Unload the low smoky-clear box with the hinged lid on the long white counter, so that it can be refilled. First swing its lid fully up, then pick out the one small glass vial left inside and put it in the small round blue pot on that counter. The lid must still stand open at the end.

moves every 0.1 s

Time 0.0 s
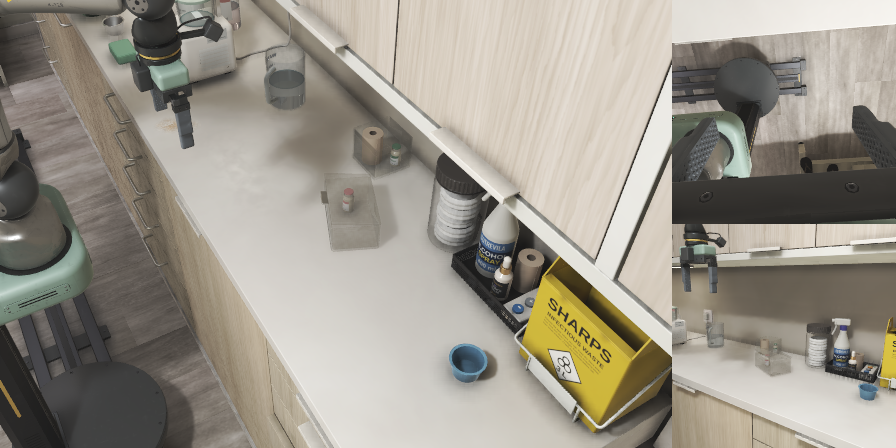C544 R435670478500600500551500414110e348628499

hold
B500496500
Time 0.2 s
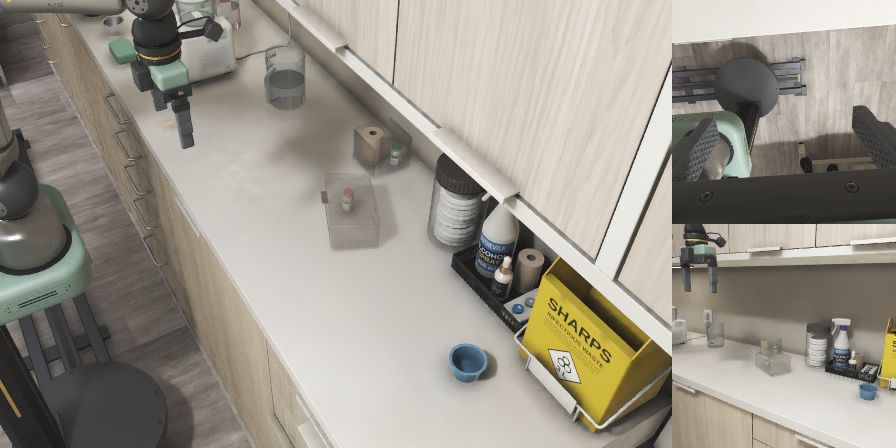C544 R435670478500600500551500414110e348628499

B500485500
B500470500
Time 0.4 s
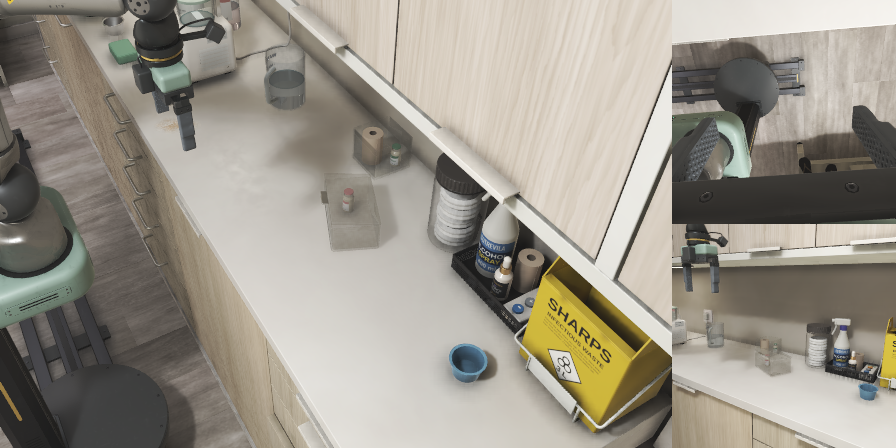C544 R437669475500600499551500414110e350628497

B499456499
B499447499
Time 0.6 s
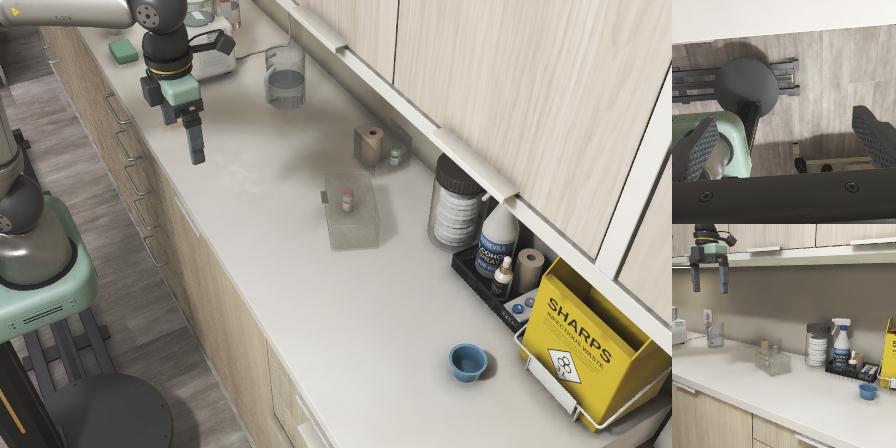C544 R441670468500600499551500414110e354628489

B500443500
B500443500
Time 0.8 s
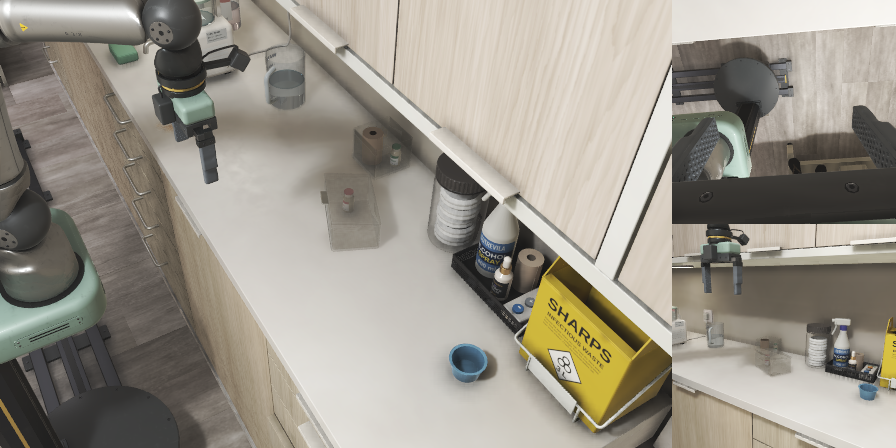C544 R449670455500600500551500414110e361628478

B500448499
B500457499
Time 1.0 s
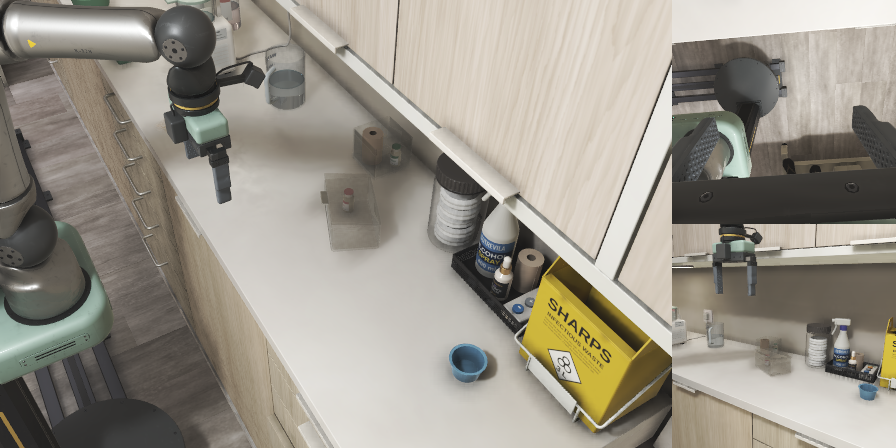C544 R455670444500600500551500414110e367628467

B499469500
B499483500
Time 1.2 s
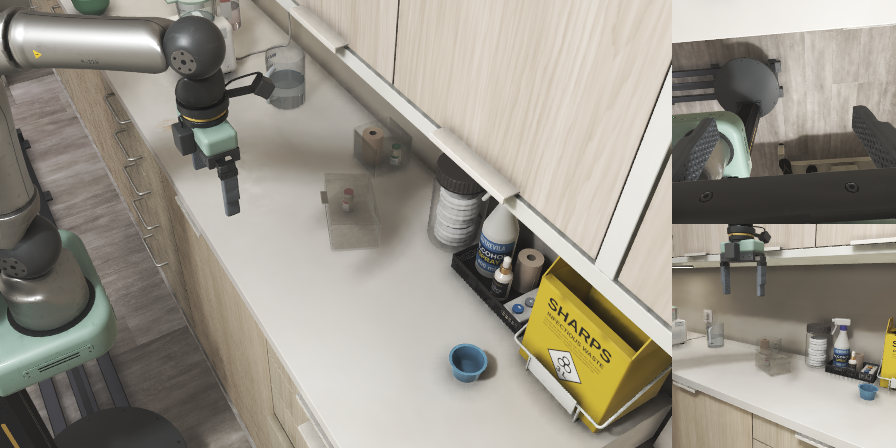C544 R457670439500600500551500414110e370628461

hold
hold
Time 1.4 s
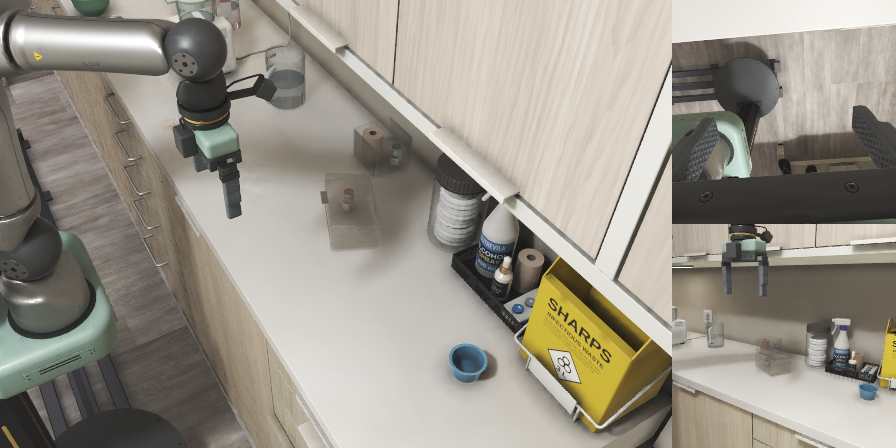C544 R458670439500600500551500414110e371628459

hold
hold
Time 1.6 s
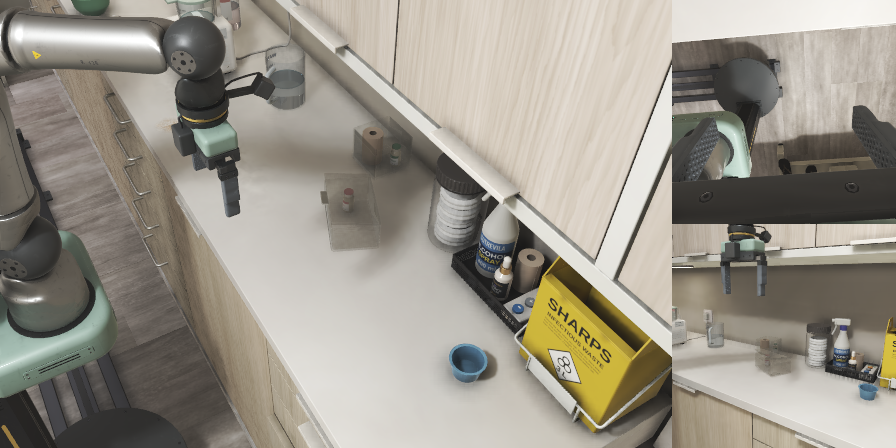C544 R457670439500600500551500414110e371628460

hold
hold
hold
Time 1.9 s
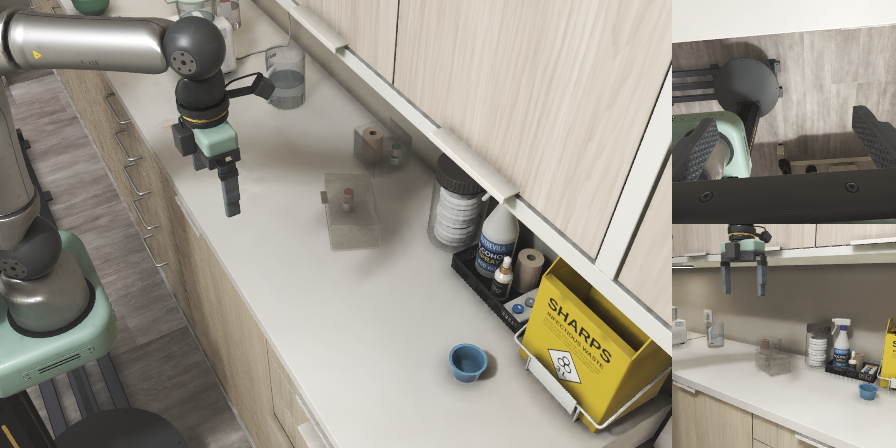C544 R457670439500600500551500414110e371628460

R501506507501501498460
R503514515502502495460
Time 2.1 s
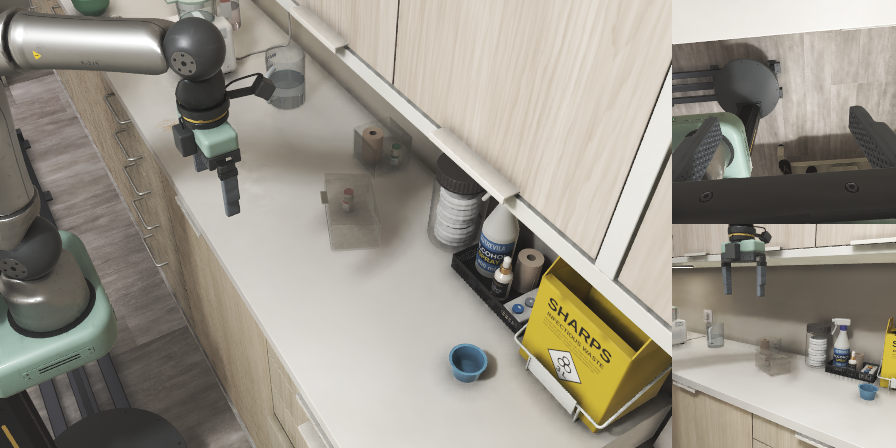C544 R458671440501600500550500414089e370628460

R504522524502504492460
R506529530503505490460
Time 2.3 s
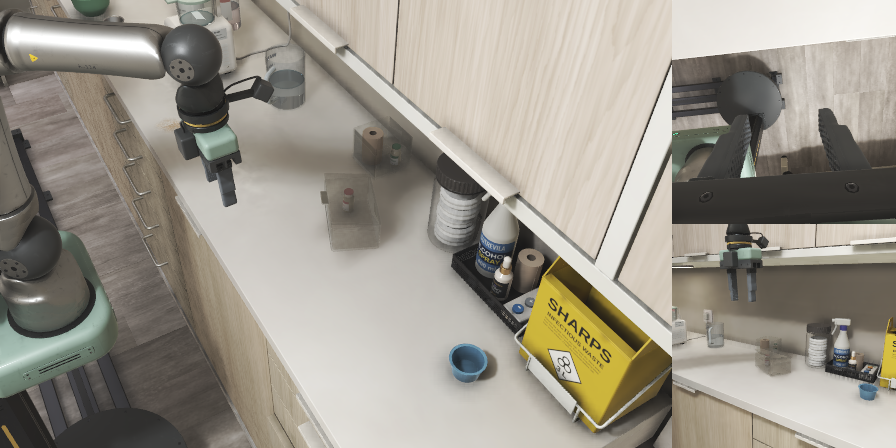C544 R459675445507600502548498412049e366628461

R507533535504505489460
R507534536504506488470
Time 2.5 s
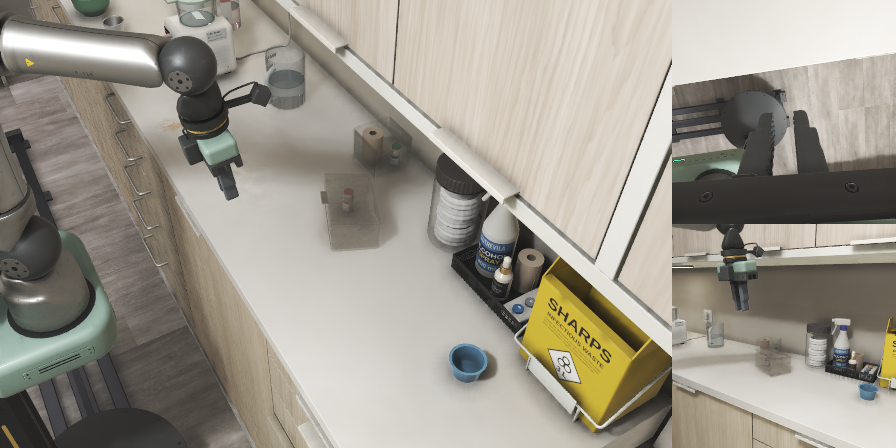C544 R460683453515599504544497410008e361628461

R507534537504506488500
R507534537504505488500
